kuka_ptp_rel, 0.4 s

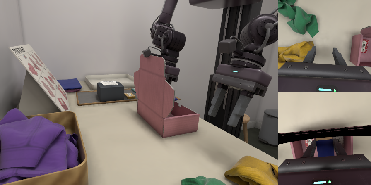R joints 10 14 -56 93 -26 -81 92, 363 13 98, 22 -4 -97, -18 -98 0, 52. L joints -25 18 10 111 -47 -57 39, 378 280 126, 34 -6 -94, -18 -98 0, 50. Torso joints 917. Base. Camera 768 503 290, -53 -81 -27, -84 54 4

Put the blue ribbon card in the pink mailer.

R: PTP_REL {A1 5.25, A2 -1.66, A3 -9.34, A4 -13.90, A5 7.04, A6 10.83, A7 0.80}
R: GRIP(48.1)
L: PTP_REL {A1 -0.08, A2 0.02, A3 0.10, A4 -0.01, A5 -0.04, A6 0.13, A7 -0.02}
